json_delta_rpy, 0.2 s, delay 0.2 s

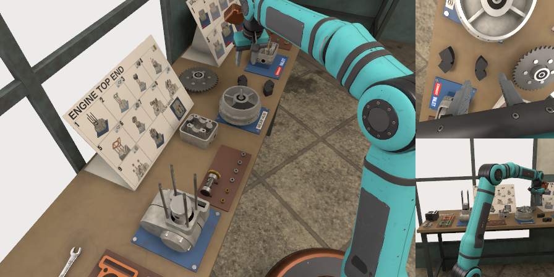R 837 -223 149, 14 -4 -99, 36 93 1, 50. Base. Camera 204 405 754, 52 -38 -77, -58 -82 1

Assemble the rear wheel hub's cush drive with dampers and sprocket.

{"arm": {"position": {"x": 4.1, "y": -4.0, "z": -22.8}, "rotation": {"roll": -0.4, "pitch": -0.6, "yaw": -2.6}}}
